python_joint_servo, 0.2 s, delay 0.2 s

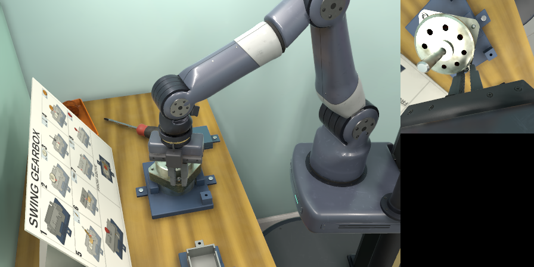R joints -24 29 81 0 70 119, 477 183 84, 0 0 -100, -99 10 0, 14. Torso joints 419. Base. Camera 417 885 791, 1 -77 -63, -100 0 -1
arm.servo_j([-0.414, 0.512, 1.419, -0.002, 1.216, 2.085])
arm.gripper.move(0.014)
torso.move(0.419)
base.move(0.000, 0.000, 0.000)

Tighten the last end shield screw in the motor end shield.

arm.servo_j([-0.419, 0.502, 1.434, -0.007, 1.209, 1.372])
